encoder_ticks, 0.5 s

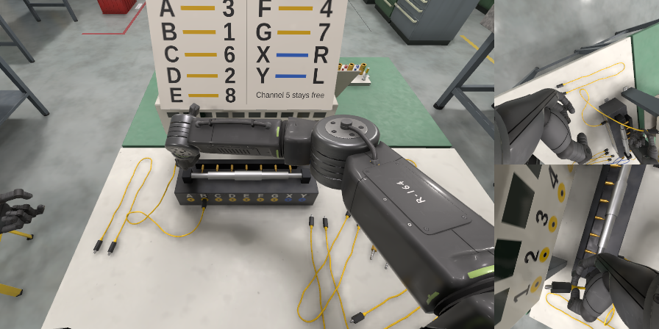R joints 76 -6 -97 70 56 -60 -160, 554 200 183, 52 73 -44, -2 -51 -86, 0, tips 13 30 90, 20 42 92, 6 38 53, -8 36 47, -18 35 43. L joints 39 104 -72 97 152 -56 70, 363 442 236, 36 -92 -16, -1 -17 98, 23, tips 13 -15 90, 14 -64 91, 5 -36 63, -8 -34 56, -18 -33 50. Torso joints 863. Base. Head 0 53. Camera 128 3 675, 61 0 -80, 0 -100 0
2915,1981,946,2845,2684,1366,232,0,13,30,90,20,42,92,6,38,53,-8,36,47,-18,35,43,2491,3237,1225,3147,3780,1408,2840,23,13,-15,90,14,-64,91,5,-36,63,-8,-34,56,-18,-33,50,863,0,0,2048,2047,2647

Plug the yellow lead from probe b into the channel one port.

2918,1968,955,2799,2704,1376,193,0,15,36,87,17,36,87,6,38,53,-9,36,47,-18,35,43,2491,3237,1225,3147,3780,1409,2840,23,14,-15,90,14,-65,91,5,-36,63,-8,-34,55,-18,-33,51,863,0,0,2048,2047,2646
